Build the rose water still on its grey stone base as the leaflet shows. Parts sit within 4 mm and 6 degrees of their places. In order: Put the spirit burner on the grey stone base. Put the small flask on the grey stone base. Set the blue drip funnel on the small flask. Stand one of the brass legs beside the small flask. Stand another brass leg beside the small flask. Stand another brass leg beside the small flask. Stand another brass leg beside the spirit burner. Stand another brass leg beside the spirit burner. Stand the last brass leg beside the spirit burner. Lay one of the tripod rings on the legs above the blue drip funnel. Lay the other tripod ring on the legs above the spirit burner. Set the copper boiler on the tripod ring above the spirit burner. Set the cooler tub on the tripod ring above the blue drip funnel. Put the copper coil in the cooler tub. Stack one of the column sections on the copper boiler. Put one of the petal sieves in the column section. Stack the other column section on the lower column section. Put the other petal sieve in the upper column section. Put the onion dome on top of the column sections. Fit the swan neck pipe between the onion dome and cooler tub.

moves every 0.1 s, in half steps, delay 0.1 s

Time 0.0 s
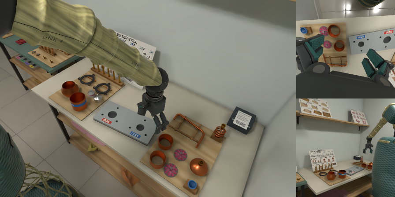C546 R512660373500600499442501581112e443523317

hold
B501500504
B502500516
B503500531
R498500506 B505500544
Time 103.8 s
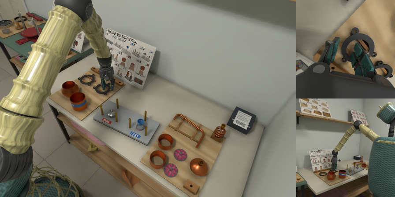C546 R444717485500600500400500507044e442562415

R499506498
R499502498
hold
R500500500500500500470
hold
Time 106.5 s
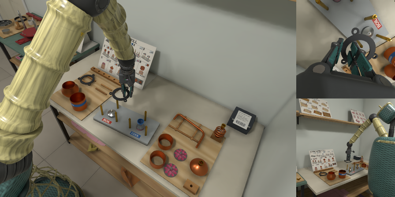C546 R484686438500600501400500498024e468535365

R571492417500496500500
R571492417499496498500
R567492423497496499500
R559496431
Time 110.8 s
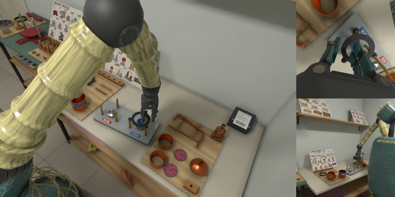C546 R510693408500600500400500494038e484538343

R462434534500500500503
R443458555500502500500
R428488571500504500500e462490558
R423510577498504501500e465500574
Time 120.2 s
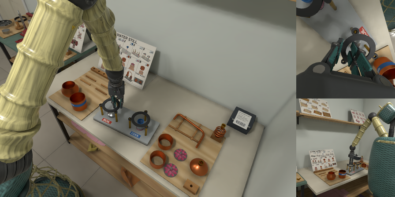C546 R468697429500600500400500494024e460534373

hold
hold
hold
R500500500500500500514
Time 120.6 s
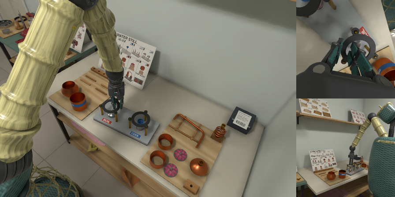C546 R467697429500600500400500494024e460534373

hold
hold
hold
hold
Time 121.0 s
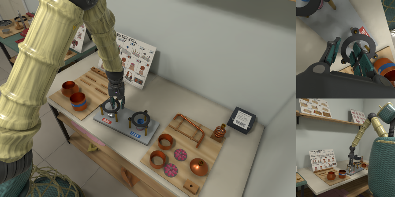C546 R467698429500600500400500494038e460534374

hold
R500482500
R496460502500500500504
R478440510
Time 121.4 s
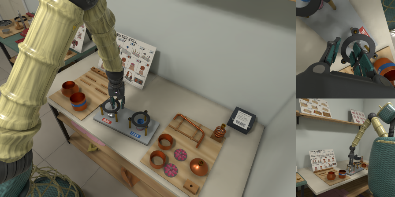C546 R468695429500600500400500494038e459532370

R457432521500500500510e470466467
R431454537e460478498
R413484547498498501509
R404502551
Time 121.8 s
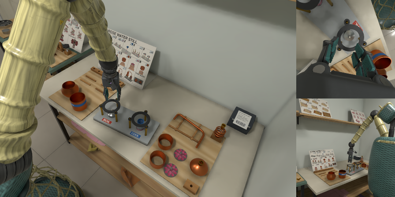C546 R456684435500600501400500494054e450527370

R401506552500498500508
R400506550
R402506551501500502509
R402508551501498502500
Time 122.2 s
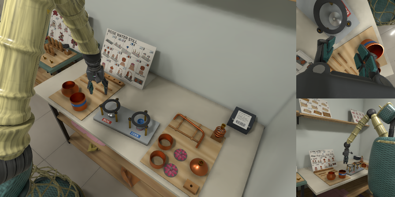C546 R435685446501600500400501493070e435528382

R404508551501498502508
R402508551
R402506551501498502509
R402506551
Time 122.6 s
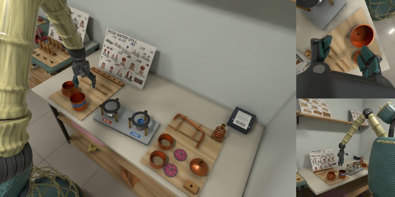C546 R413686457501600500400501492086e421531391

R404508551501500502508e449520538
R409508546501500502500e452522536
R418508542501498502504e455522531
R438518534e463524531
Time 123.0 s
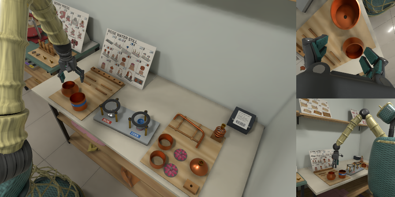C546 R393688468500600499400500491101e409535399

R458530523e474526531
R479530511e486520523
R495522502e497512514
R500510500e501506506
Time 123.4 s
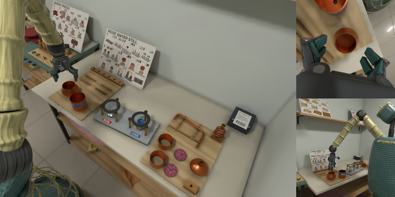C546 R385694473500600500400500491102e405540405

Re501502502
hold
hold
hold
R498516501
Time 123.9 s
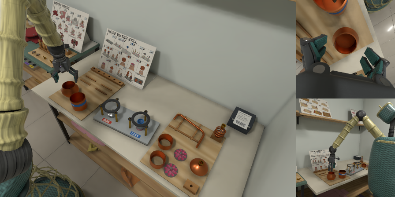C546 R385694473500600500400500491102e405540405

R498532501e507522521
R499542503e518528527
R501540502e513528525
R500530500e501520517
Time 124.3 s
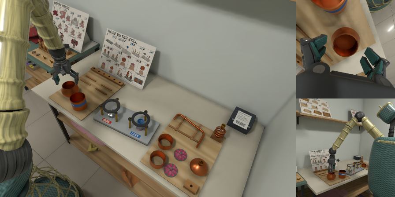C546 R385702473500600500400500491102e407545410

R497520499e496512511
R498510501e496506506
Re498502501
hold
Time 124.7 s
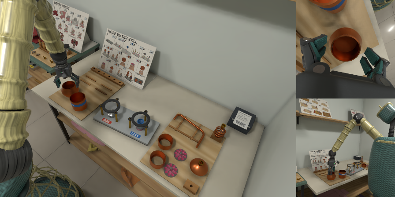C546 R385706473500600500400500491102e407547412

R499498498500500500465
hold
hold
hold
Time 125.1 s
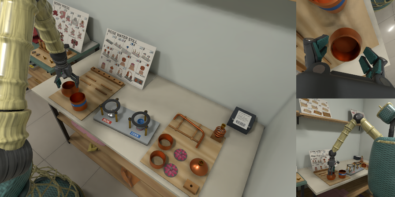C546 R385705473500600500400500491079e406547411

hold
hold
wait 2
R500482500
R502460499
